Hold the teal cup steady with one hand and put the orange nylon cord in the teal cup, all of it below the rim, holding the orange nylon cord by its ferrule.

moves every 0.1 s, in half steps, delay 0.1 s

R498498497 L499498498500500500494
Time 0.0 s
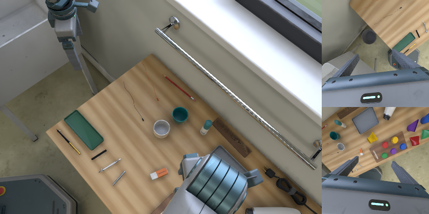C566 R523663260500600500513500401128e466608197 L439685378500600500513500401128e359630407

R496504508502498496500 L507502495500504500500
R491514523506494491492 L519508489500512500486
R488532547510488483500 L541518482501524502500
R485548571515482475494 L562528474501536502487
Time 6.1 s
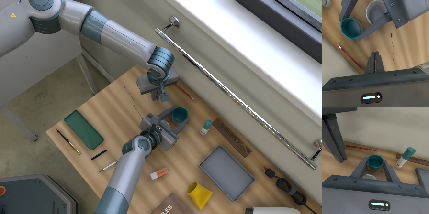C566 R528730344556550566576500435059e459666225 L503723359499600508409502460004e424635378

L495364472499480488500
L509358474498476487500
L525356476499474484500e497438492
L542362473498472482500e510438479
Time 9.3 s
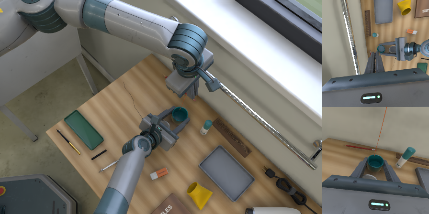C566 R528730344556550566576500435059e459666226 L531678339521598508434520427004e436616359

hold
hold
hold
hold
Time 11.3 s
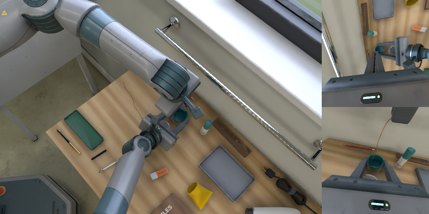C566 R528730344556550566576500435059e459666226 L529695333526594521437533430004e437621359

L556556522504500495500e533540460
L543556538504500495500e520540476
L521552549504500495500e504538499
L498548550
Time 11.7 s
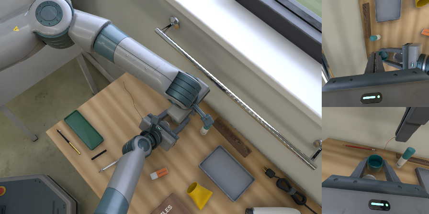C566 R528730344556550566576500435059e459666226 L537705338527594522437535430004e441626355

L469544529
L447542500
L448540463
L465536439
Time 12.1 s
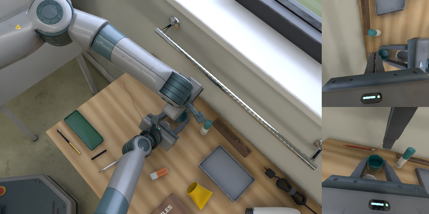C566 R528730344556550566576500435059e460666225 L531712340529593523438536431004e437629361

L504534439497500502500
L536532456496500505500
L550528492492500506500
L542526519488500508500
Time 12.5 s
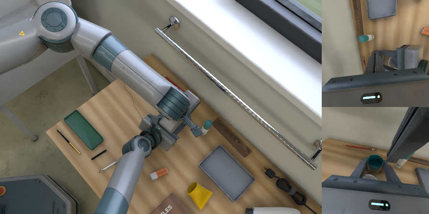C566 R528730344556550566576500435059e459666226 L534718333526594521437533430004e442633354

L510522536487500509500
L474518540487502509500e485516525
L448514538488502508500
L439512532490502507500
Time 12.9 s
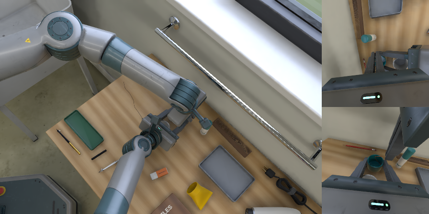C566 R528730344556550566576500435059e460666225 L534721339522597515435525428004e440636357

L453514523486500512500
L471520510484500516500
L488532503481500518500
L496544498481500518500
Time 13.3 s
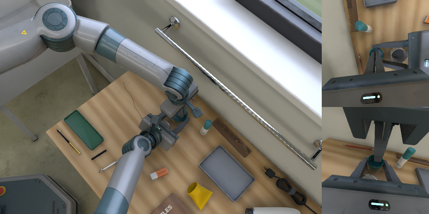C566 R528730344556550566576500435059e460666225 L528724342514599507433515427004e438639361

L499550498485500513500
L499550498
L499536498
hold
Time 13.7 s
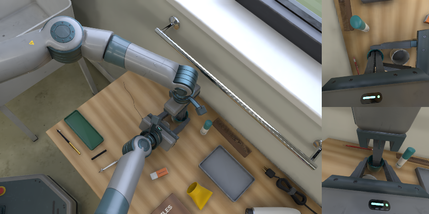C566 R528730344556550566576500435059e460666225 L528732342508600500433506426004e440646357

hold
hold
hold
L497498499500500500510
L496498498500500500507
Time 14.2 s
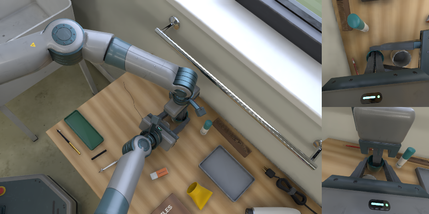C566 R528730344556550566576500435059e460666225 L528733342509600500433506426004e440646357

hold
hold
L499494498
L499478498
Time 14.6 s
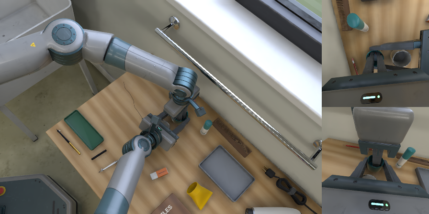C566 R528730344556550566576500435059e460666225 L528734342509600500433506426011e440646357

L498458497
L493436493
R498498497500500500519 L485424489
L473418475
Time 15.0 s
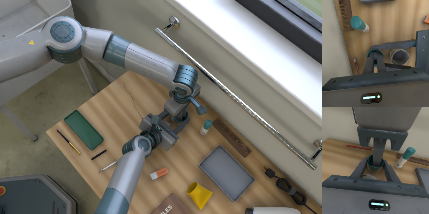C566 R528730344556550566576500435061e460666225 L528728342509600500433506426011e439642359

R496494498500500500504 L462420463e481450522
R488484493 L459422458
R479470483500500500505 L461428457498502501529
R462452466 L469438465
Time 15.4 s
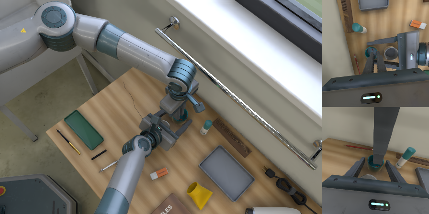C566 R528729344556550566576500435085e461666224 L523716337509600500433506426016e436634363

R448440446502500499504 L479450473
R435434430 L489468483
R431438421 L493482490
R437446422
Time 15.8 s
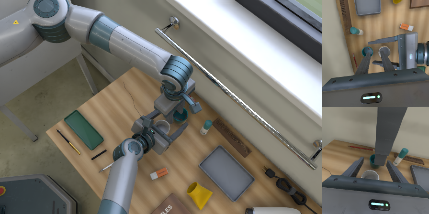C566 R520721336557550566576500435089e467661209 L520708333509600499432505427040e435631364

R444460429
R458476442
R472488456
R484494472
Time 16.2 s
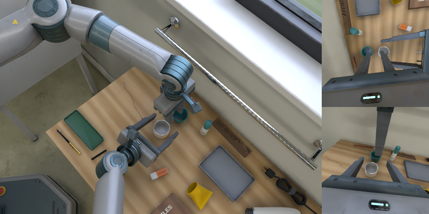C566 R512715326557550566576500435089e469659198 L520708333509600499432505427040e435631364

hold
R495498493
hold
hold
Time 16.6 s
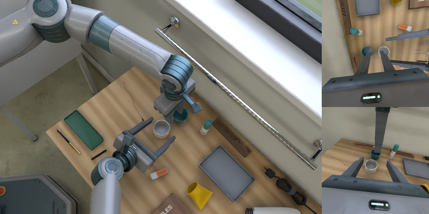C566 R510715323556550566576500435089e470659196 L520708333509600499432505427040e435631364

hold
hold
hold
hold
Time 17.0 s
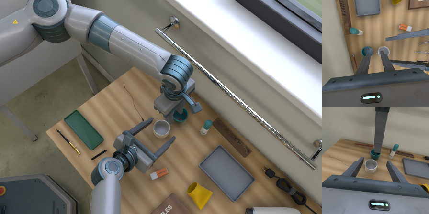C566 R511715323556550566576500435089e470659196 L520708333509600499432505427040e435631364

hold
hold
hold
hold
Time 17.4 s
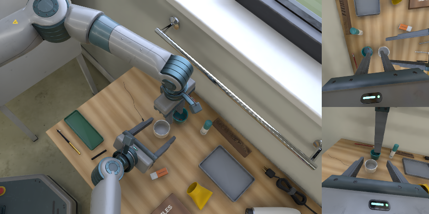C566 R511715323556550566576500435089e470659196 L520708333509600499432505427040e435631364

hold
hold
hold
hold
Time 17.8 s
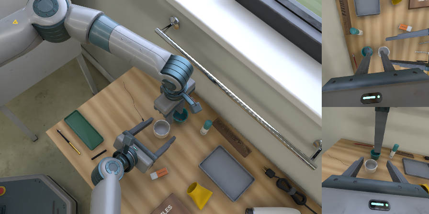C566 R511715323556550566576500435089e470659196 L520708333509600499432505427040e435631364

hold
hold
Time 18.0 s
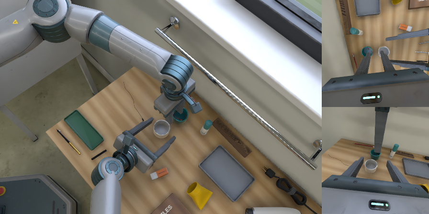C566 R511715323556550566576500435089e470659196 L520708333509600499432505427040e435631364

hold
hold
hold
hold
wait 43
done
